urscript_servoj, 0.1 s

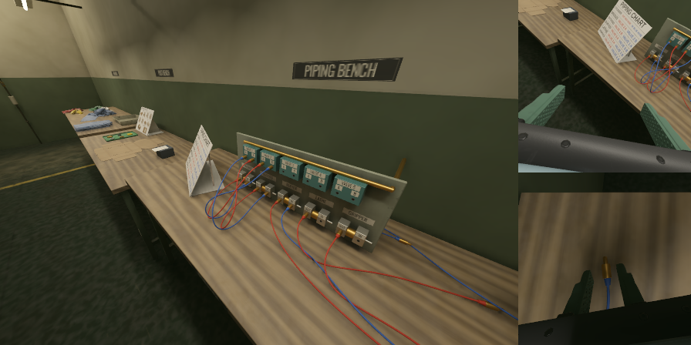R joints 80 88 -80 89 62 -85 122, 328 -706 905, -21 -46 -87, -90 43 -1, 35. L joints 81 129 -45 124 120 -41 -4, 360 516 1251, 83 -9 -55, -11 -99 0, 110. Torso joints 463. Base. Camera 168 0 1406, 87 0 -49, 0 -100 0
servoj([1.3922, 1.5390, -1.3897, 1.5478, 1.0883, -1.4836, 2.1242]) # right
rq_move(175) # right
servoj([1.4178, 2.2523, -0.7925, 2.1565, 2.0990, -0.7159, -0.0785]) # left
rq_move(0) # left
set_torso([0.463])
set_base([0.000, 0.000, 0.0000])

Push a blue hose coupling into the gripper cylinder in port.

servoj([1.3845, 1.5214, -1.3929, 1.5210, 1.0917, -1.4872, 2.1349]) # right
rq_move(186) # right
servoj([1.4170, 2.2520, -0.7918, 2.1565, 2.0985, -0.7157, -0.0778]) # left
